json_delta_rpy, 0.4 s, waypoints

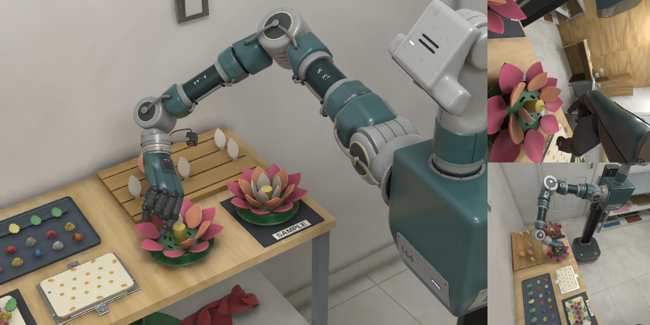R 404 -469 93, 53 18 -83, -25 97 5, 32, tips 15 14 124, 15 79 125, 7 44 74, -10 40 66, -21 39 59. Base. Camera 659 681 1035, -30 -76 -57, -91 40 -5

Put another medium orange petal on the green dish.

{"arm": {"position": {"x": -21.8, "y": -58.9, "z": 6.5}, "rotation": {"roll": -2.3, "pitch": 7.4, "yaw": -26.9}, "thumb": {"thumb_x": 0.1, "thumb_y": -0.2, "thumb_z": 0.0}, "index": {"index_x": 0.0, "index_y": -1.0, "index_z": 0.0}, "middle": {"middle_x": 0.0, "middle_y": 0.1, "middle_z": -0.5}, "ring": {"ring_x": -0.1, "ring_y": -0.1, "ring_z": 0.0}, "little": {"little_x": 0.4, "little_y": 0.0, "little_z": 0.0}}}
